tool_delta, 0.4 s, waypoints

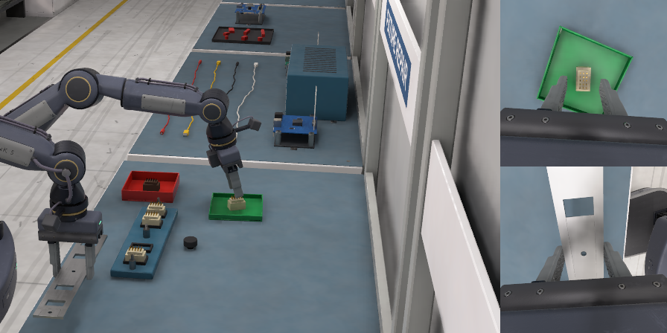R -315 796 1400, 0 100 0, -100 0 8, 53. L -13 826 1884, 25 97 7, 26 0 -97, 46. Camera 886, 1 38 93, 100 -3 0

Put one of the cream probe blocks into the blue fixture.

R500500500500500500490 L494500530502500495500
